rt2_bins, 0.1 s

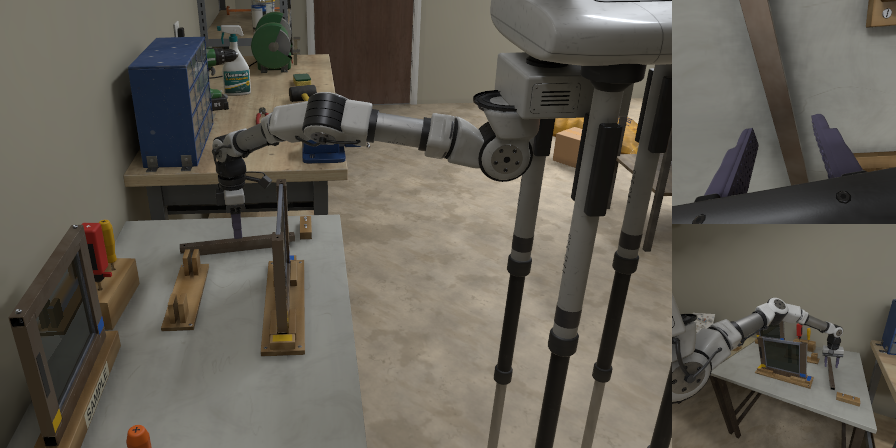R 826 -292 63, -1 0 -100, -16 99 0, 52. Base. Camera 630 1258 852, -4 -89 -45, -100 5 -1

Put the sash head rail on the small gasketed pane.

0 128 128 120 128 128 128 135 128 128 128
